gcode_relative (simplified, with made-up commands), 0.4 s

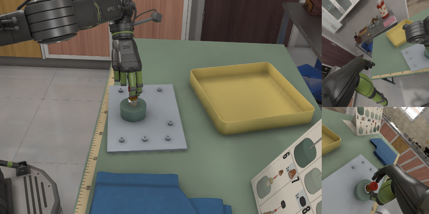R 503 -274 106, 1 0 -100, -12 -99 0, 34, tips 14 22 124, 24 71 125, 6 71 125, -10 41 64, -22 40 57. L 426 37 321, 0 0 -100, -100 0 0, 96, tips 15 12 123, 21 -106 124, 4 -106 125, -13 -107 122, -28 -104 102. Base. Camera 241 -1106 674, 31 75 -59, 93 -36 4

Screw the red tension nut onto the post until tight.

T1 G91 G1 X-1.0 Y0.3 Z-0.3 A0.0 B0.1 C-0.5 S23.5
T1 M100 (thumb) 1.4 4.5 0.0
T1 M100 (index) 0.0 -7.1 0.0
T1 M100 (middle) 0.4 -6.7 0.0
T1 M100 (ring) 0.1 -0.1 2.6
T1 M100 (little) 0.6 -0.9 1.4
